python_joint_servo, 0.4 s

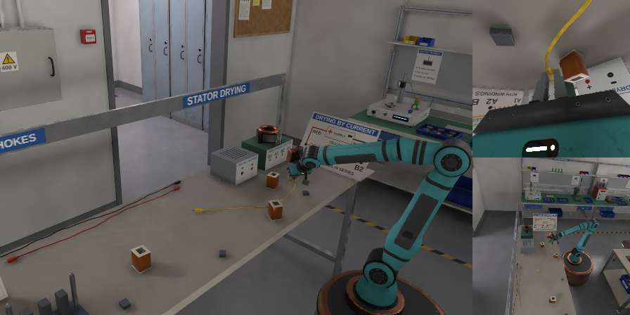R joints -23 -18 128 -34 42 57, 556 115 83, 61 -15 -77, 25 97 0, 12. Base. Camera -643 1427 949, 72 -57 -40, -60 -80 6
arm.servo_j([-0.395, -0.321, 2.235, -0.597, 0.740, 0.996])
arm.gripper.move(0.012)
base.move(0.000, 0.000, 0.000)

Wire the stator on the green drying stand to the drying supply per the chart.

arm.servo_j([-0.098, -0.242, 2.189, -0.109, 0.502, 0.166])
arm.gripper.move(0.000)
